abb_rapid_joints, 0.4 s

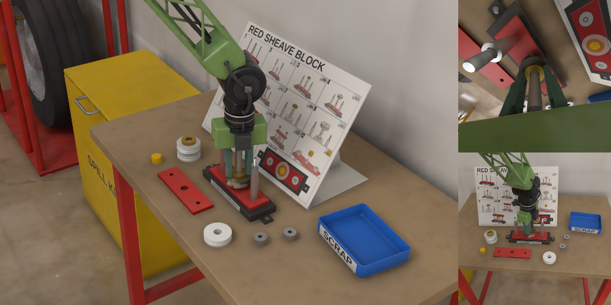R joints 4 49 95 0 37 -87, 916 -66 55, 0 0 -100, 99 -13 0, 32. Torso joints 687. Base. Camera 521 -1070 857, 29 77 -57, 94 -34 1
MoveAbsJ [4.4,48.6,94.9,0.2,36.6,-86.9], vmax, fine, tool0;
g_MoveTo 32.2;
Set_torso [687.0];
Set_base [0.0,0.0,0.0];

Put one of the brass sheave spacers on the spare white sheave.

MoveAbsJ [4.4,46.3,94.1,0.2,39.8,-86.9], vmax, fine, tool0;
g_MoveTo 1.4;
Set_base [-0.1,0.1,0.0];
